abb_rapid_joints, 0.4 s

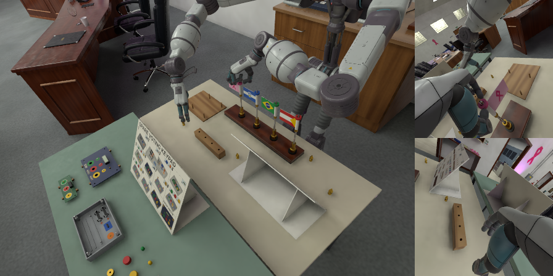R joints 86 56 -101 84 107 -36 -37, 722 -310 169, 0 -1 -100, 61 79 -1, 77, tips 22 8 153, 33 106 154, 9 105 154. L joints 77 18 -93 126 30 -84 78, 435 -189 258, 3 -3 -100, -86 50 -4, 17, tips 24 -31 133, 26 -82 135, 9 -55 82. Torso joints 566. Base. Camera 1125 620 1017, -32 -60 -73, -79 60 -14
T_ROB_R: MoveAbsJ [85.6,55.7,-101.5,84.3,107.3,-35.8,-36.7], vmax, fine, tool0;
T_ROB_R: g_MoveTo 77.3;
T_ROB_R: Set_thumb [21.5,7.8,153.3];
T_ROB_R: Set_index [33.4,106.4,154.4];
T_ROB_R: Set_middle [8.8,104.6,154.2];
T_ROB_L: MoveAbsJ [76.7,18.0,-93.3,125.7,29.8,-84.5,78.3], vmax, fine, tool0;
T_ROB_L: g_MoveTo 17.4;
T_ROB_L: Set_thumb [23.9,-30.8,133.0];
T_ROB_L: Set_index [25.7,-82.3,134.9];
T_ROB_L: Set_middle [8.9,-55.0,81.9];
Set_torso [565.6];
Set_base [0.0,0.0,0.0];

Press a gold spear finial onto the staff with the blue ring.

T_ROB_R: MoveAbsJ [76.3,54.7,-94.4,70.4,121.0,-42.0,-63.2], vmax, fine, tool0;
T_ROB_R: g_MoveTo 44.3;
T_ROB_R: Set_thumb [21.5,25.0,153.2];
T_ROB_R: Set_index [33.4,88.5,154.4];
T_ROB_R: Set_middle [8.8,86.6,154.2];
T_ROB_L: MoveAbsJ [78.7,18.5,-91.2,127.5,32.9,-86.0,77.9], vmax, fine, tool0;
T_ROB_L: g_MoveTo 19.1;
T_ROB_L: Set_thumb [23.9,-30.8,133.3];
T_ROB_L: Set_index [25.0,-85.6,135.1];
T_ROB_L: Set_middle [8.9,-54.4,91.9];
Set_base [-0.1,-0.1,0.0];
